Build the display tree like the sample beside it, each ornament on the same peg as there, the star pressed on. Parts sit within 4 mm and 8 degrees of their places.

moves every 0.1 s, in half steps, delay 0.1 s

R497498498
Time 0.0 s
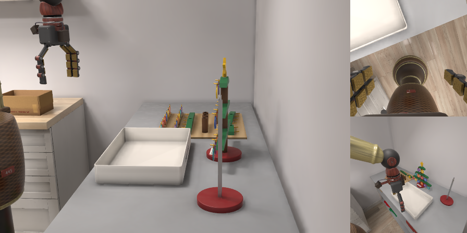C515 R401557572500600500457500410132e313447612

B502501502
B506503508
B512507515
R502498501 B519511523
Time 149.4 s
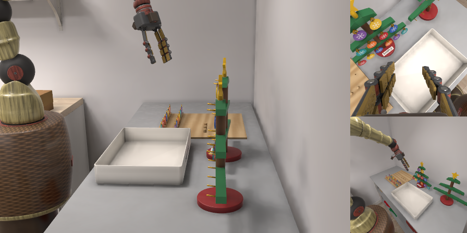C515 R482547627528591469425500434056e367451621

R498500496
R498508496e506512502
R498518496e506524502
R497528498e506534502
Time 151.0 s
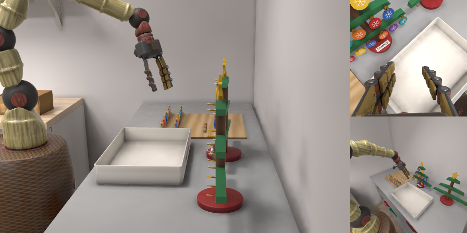C515 R482575627528591469425500433056e367478621

R497540498e506542502
R498538499e506542502
R498536499e506542502
R499538497e506542502
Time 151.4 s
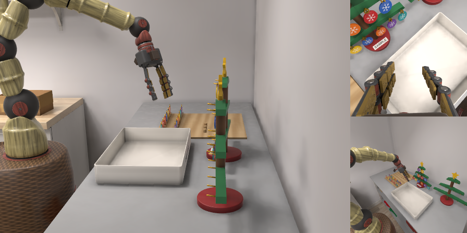C515 R482583627528591469425500434056e367486621

R498538496e506542502
R498538496e506542502
R498534499e504540501
R498536499e506540502
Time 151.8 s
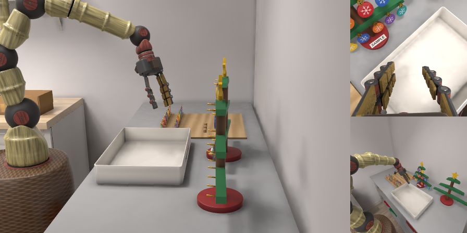C515 R482592627528591469425500433056e367495621

R499536497e506540502
R498538496e506540502
R498534496e504538501
R497532498e504538501
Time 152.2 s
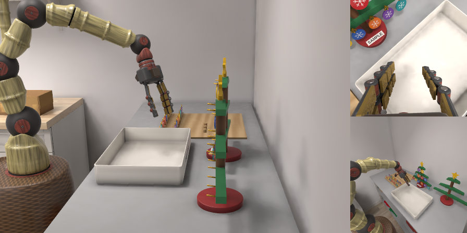C515 R482600627528591469425500433056e367503621

R498534499e506538502
R498534499e506538502
R499530497e504538501
R499520497e502536501
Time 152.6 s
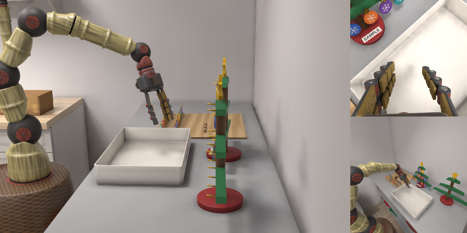C515 R482608627528591469425500434056e367511621

R497512498e502526501
hold
R499498497
hold
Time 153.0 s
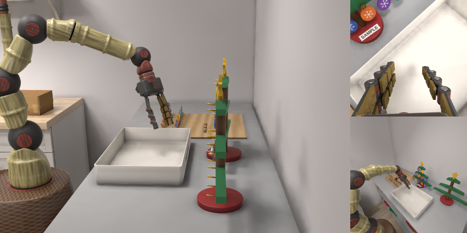C515 R482611627528591469425500434056e367516621

hold
hold
R495498504500498500500
R492498512499494497500
